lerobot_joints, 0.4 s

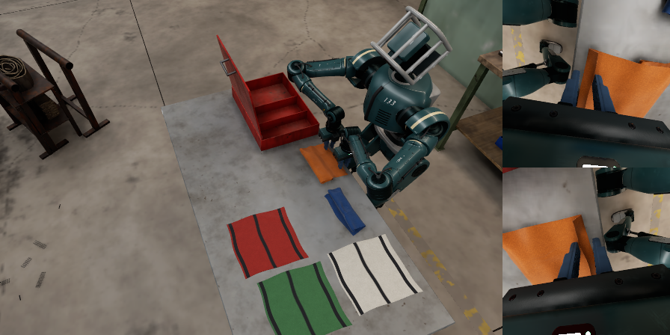R joints 84 28 -103 132 76 -82 16, 271 -67 24, 0 -1 -100, -100 1 0, 22. L joints 82 27 -102 132 75 -83 16, 265 62 24, 0 0 -100, 100 -1 0, 22. Torso joints 339. Base. Camera 988 903 1319, -19 -59 -78, -94 34 -3
{"right_j1.pos": 83.5, "right_j2.pos": 27.9, "right_j3.pos": -102.6, "right_j4.pos": 131.5, "right_j5.pos": 75.5, "right_j6.pos": -82.5, "right_j7.pos": 15.5, "right_grip.pos": 20, "left_j1.pos": 82.1, "left_j2.pos": 27.3, "left_j3.pos": -101.5, "left_j4.pos": 132.2, "left_j5.pos": 74.6, "left_j6.pos": -83.4, "left_j7.pos": 15.7, "left_grip.pos": 20, "t1.pos": 339.1, "forward.pos": 0.0, "left.pos": 0.0, "turn_left.pos": 0.0}

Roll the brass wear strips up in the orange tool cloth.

{"right_j1.pos": 84.9, "right_j2.pos": 28.1, "right_j3.pos": -100.9, "right_j4.pos": 132.3, "right_j5.pos": 78.0, "right_j6.pos": -83.5, "right_j7.pos": 15.6, "right_grip.pos": 27, "left_j1.pos": 83.5, "left_j2.pos": 27.5, "left_j3.pos": -99.8, "left_j4.pos": 133.0, "left_j5.pos": 77.2, "left_j6.pos": -84.5, "left_j7.pos": 15.9, "left_grip.pos": 27, "t1.pos": 339.2, "forward.pos": 0.0, "left.pos": 0.1, "turn_left.pos": 0.0}
